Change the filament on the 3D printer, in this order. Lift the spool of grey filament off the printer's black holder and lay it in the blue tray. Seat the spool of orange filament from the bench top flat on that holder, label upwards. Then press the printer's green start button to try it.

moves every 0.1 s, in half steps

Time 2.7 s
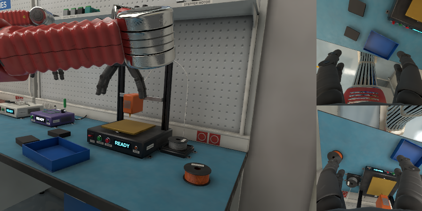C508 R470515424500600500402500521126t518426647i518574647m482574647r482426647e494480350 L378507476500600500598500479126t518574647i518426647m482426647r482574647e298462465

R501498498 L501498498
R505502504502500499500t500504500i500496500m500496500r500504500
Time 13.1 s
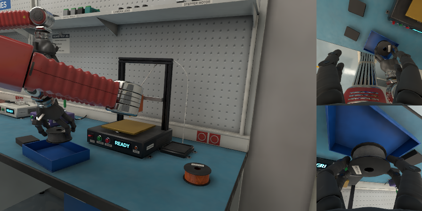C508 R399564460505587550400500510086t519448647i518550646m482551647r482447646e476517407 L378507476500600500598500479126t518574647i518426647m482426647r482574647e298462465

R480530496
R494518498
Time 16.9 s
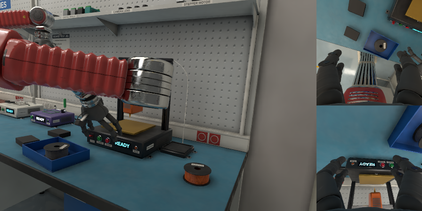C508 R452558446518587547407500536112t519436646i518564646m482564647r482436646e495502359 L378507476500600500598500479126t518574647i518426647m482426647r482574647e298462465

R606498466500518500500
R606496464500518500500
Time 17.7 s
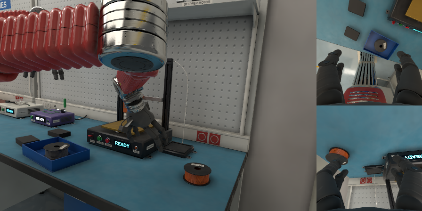C508 R497557431529586541418500558112t519436646i518564646m482564647r482436646e491483330 L378507476500600500598500479126t518574647i518426647m482426647r482574647e298462465

R605498460500516500500
R607498460500516500500
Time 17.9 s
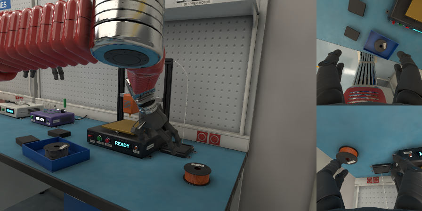C508 R508557427531587539422499562112t519436646i518564646m482564647r482436646e489481326 L378507476500600500598500479126t518574647i518426647m482426647r482574647e298462465

R603500461500516500500
R598510470500516500500
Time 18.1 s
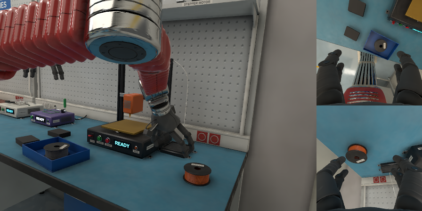C508 R519558423533587538425500567112t519436646i518564646m482564647r482436646e488479324 L378507476500600500598500479126t518574647i518426647m482426647r482574647e298462465

R589520480500514500500
R569532493498510499500
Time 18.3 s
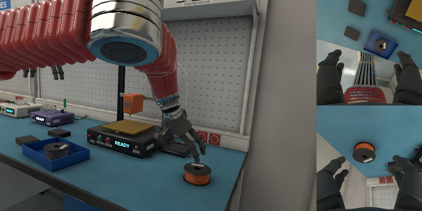C508 R528561421534587536428499570112t519436646i518564646m482564647r482436646e489480325 L378507476500600500598500479126t518574647i518426647m482426647r482574647e298462465

R550534500
R527530506501502498500
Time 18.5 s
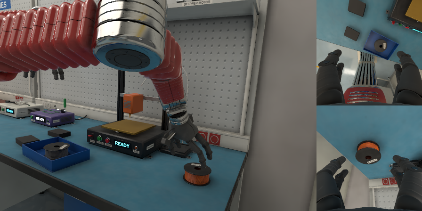C508 R532565422535587535429500571112t519436646i518564646m482564647r482436646e490482328 L378507476500600500598500479126t518574647i518426647m482426647r482574647e298462465

R515520506
R505510504
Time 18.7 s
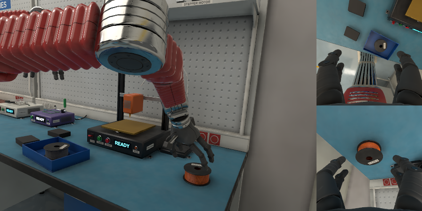C508 R533567423535587535429500571112t519436646i518564646m482564647r482436646e490483329 L378507476500600500598500479126t518574647i518426647m482426647r482574647e298462465

hold
hold
hold
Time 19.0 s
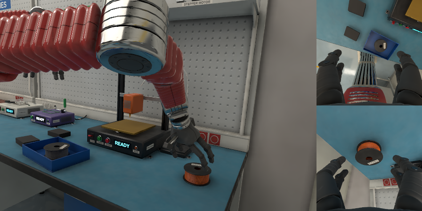C508 R533567423536587535430500571112t519436646i518564646m482564647r482436646e491483329 L378507476500600500598500479126t518574647i518426647m482426647r482574647e298462465

hold
hold
R500498500
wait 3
R503508503
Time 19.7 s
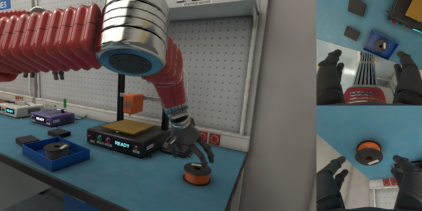C508 R533567423536587535430500571112t519436646i518564646m482564647r482436646e491483330 L378507476500600500598500479126t518574647i518426647m482426647r482574647e298462465

R510522509
R516538515
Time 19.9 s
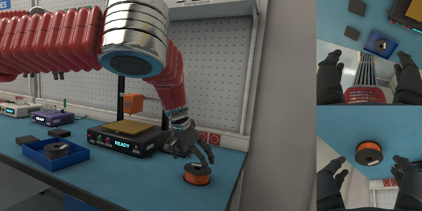C508 R534569424536586535430500571112t519436646i518564646m482564647r482436646e491485331 L378507476500600500598500479126t518574647i518426647m482426647r482574647e298462465

R519546520
R521548521
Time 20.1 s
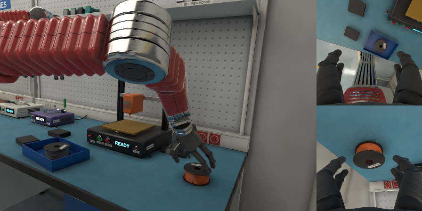C508 R536574426535587535429500571112t519436646i518564646m482564647r482436646e492487334 L378507476500600500598500479126t518574647i518426647m482426647r482574647e298462465

R520544518
R515534513
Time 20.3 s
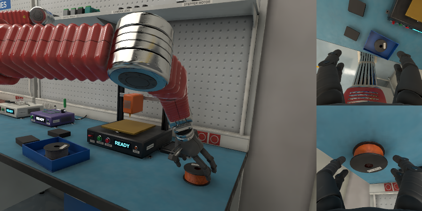C508 R539579428535587535429500571112t519436646i518564646m482564647r482436646e493490338 L378507476500600500598500479126t518574647i518426647m482426647r482574647e298462465

R508522507
R503508503
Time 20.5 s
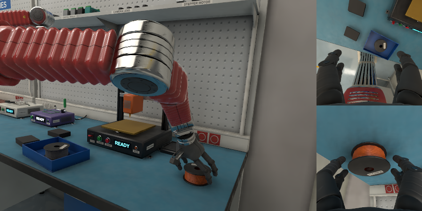C508 R540582429535587535429500571112t519436646i518564646m482564647r482436646e494492340 L378507476500600500598500479126t518574647i518426647m482426647r482574647e298462465

hold
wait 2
Rt500503500i500496500m500497500r500504500
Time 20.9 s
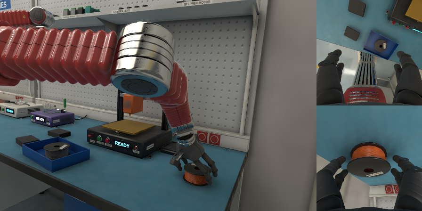C508 R540582429536587535429500571112t519436646i518564646m482564647r482436646e494492340 L378507476500600500598500479126t518574647i518426647m482426647r482574647e298462465

Rt500505500i500494500m500495500r500506500
Rm500495500
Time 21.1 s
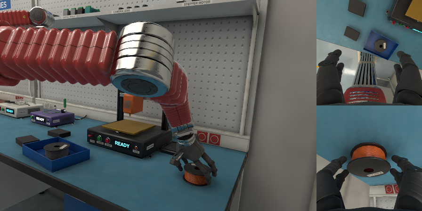C508 R540582429536587535429500571104t519440646i518560646m482561647r482440646e494492340 L378507476500600500598500479126t518574647i518426647m482426647r482574647e298462465

Rt500503500i500494500m500495500r500506500
Rt500502500i500494500m500495500r500506500
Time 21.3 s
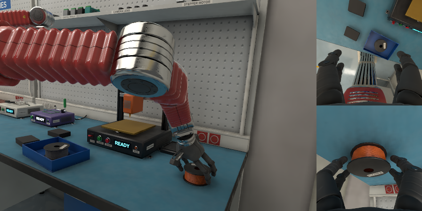C508 R540582429536587535429500571100t519441646i518557646m482558647r482443646e494492340 L378507476500600500598500479126t518574647i518426647m482426647r482574647e298462465

Rt500502500i500494500m500495500r500506500
Rt500503500i500494500m500495500r500506500
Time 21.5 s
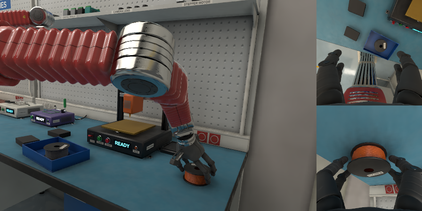C508 R540582429536587535430500571095t519443646i518554646m482555647r482445646e494492340 L378507476500600500598500479126t518574647i518426647m482426647r482574647e298462465

Rt500503500i500494500m500495500r500501500
Rt500504500i500499500m500495500
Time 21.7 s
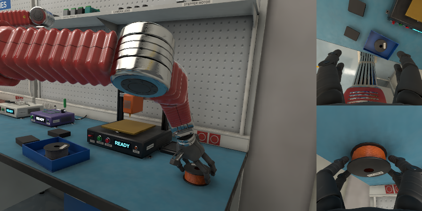C508 R540582429536587535430500571092t519444646i518553646m482553646r482445646e494492340 L378507476500600500598500479126t518574647i518426647m482426647r482574647e298462465

Rt500504500m500495500
Rt500504501i500492501m500493501r500509501
Rt500516501i500474499m500476499r500527500
Rt500527499i500458494m500460495r500542495
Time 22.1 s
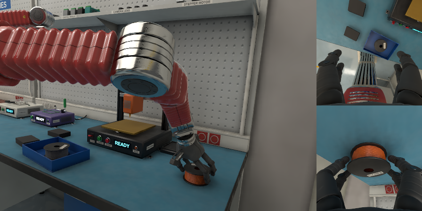C508 R540582429536587535430500571090t519446647i518552646m482551647r482446646e494492340 L378507476500600500598500479126t518574647i518426647m482426647r482574647e298462465

Rt500531497i500454491m500455491r500547492
R501490498
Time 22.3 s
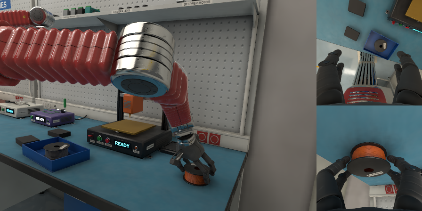C508 R540582429535587535430500571088t519447647i518551646m482550647r482447647e494492340 L378507476500600500598500479126t518574647i518426647m482426647r482574647e298462465

R499478498
R499460498m500457492
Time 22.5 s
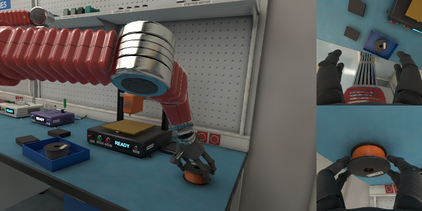C508 R540580429535587535430500571087t519447647i518551647m482550647r482447647e494492340 L378507476500600500598500479126t518574647i518426647m482426647r482574647e298462465

R497446497
R495446494
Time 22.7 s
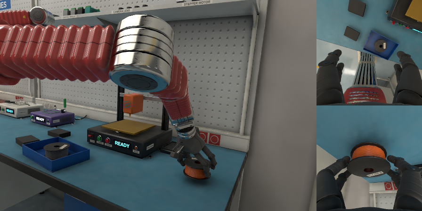C508 R539575429536587535429500571087t519447647i518551647m482550647r482447647e493490338 L378507476500600500598500479126t518574647i518426647m482426647r482574647e298462465

R495458494
R499472498
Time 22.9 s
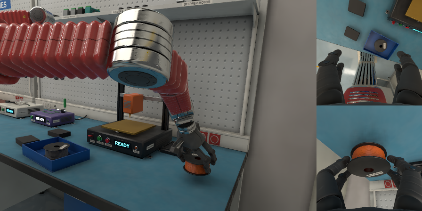C508 R539572428536587535429500571087t519447647i518551647m482550647r482447647e493488336 L378507476500600500598500479126t518574647i518426647m482426647r482574647e298462465

hold
hold
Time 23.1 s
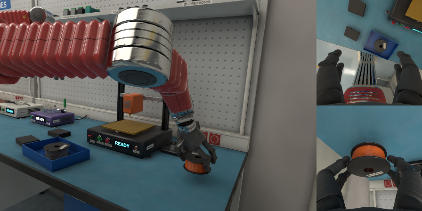C508 R539571428536587535429500571087t519447647i518551647m482550647r482447647e493488336 L378507476500600500598500479126t518574647i518426647m482426647r482574647e298462465

hold
R496492513
R493490531500496500500
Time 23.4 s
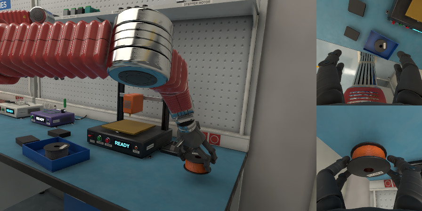C508 R539571429536587535430500571087t519447647i518551647m482550647r482447647e493489336 L378507476500600500598500479126t518574647i518426647m482426647r482574647e298462465

R489488559500492500500
R485486579500490500500
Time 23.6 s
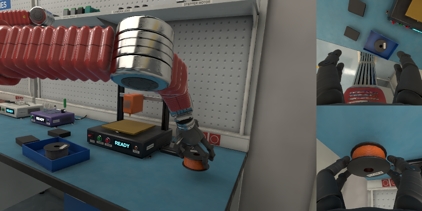C508 R538570435534587536428500569087t519447647i518551647m482550647r482447647e494491340 L378507476500600500598500479126t518574647i518426647m482426647r482574647e298462465

R483484595500490500500
R481482603500488500500
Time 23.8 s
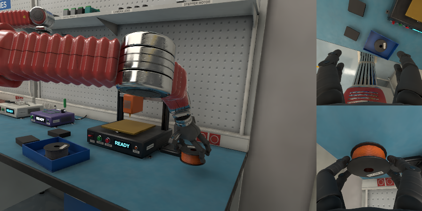C508 R537569444533587537425500566087t519447647i518551647m482550647r482447647e495495346 L378507476500600500598500479126t518574647i518426647m482426647r482574647e298462465

R479482606502486501500
R482482603501486498500e498534585
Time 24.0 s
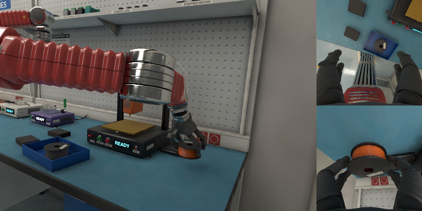C508 R534568458530587539421500562087t519447647i518551647m482550647r482447647e495502359 L378507476500600500598500479126t518574647i518426647m482426647r482574647e298462465

R481480607501486498500e493528594
R482480605501488498500
